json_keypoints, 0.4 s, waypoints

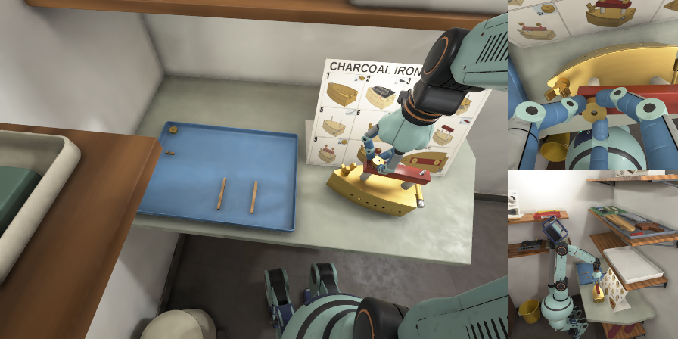R 302 -123 159, 0 0 -100, -80 -61 0, 19, tips 0 -16 145, 18 1 145, -10 15 145. Base. Head -7 59. Camera 49 203 597, 51 -6 -86, -11 -99 0
{"arm": {"points": [302.6, -122.3, 279.3, 317.7, -111.1, 159.3, 287.0, -134.5, 159.4], "thumb": [0.0, -16.2, 145.1], "index": [17.6, 1.4, 144.9], "middle": [-9.7, 15.3, 144.9]}, "base": [0.0, 0.0, 0.000], "head": [-0.114, 1.029]}

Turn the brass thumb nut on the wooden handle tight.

{"arm": {"points": [301.7, -121.8, 281.3, 312.1, -118.0, 161.3, 290.5, -128.4, 161.4], "thumb": [1.0, 5.7, 132.2], "index": [-19.1, 4.4, 124.5], "middle": [7.5, -16.4, 125.0]}}
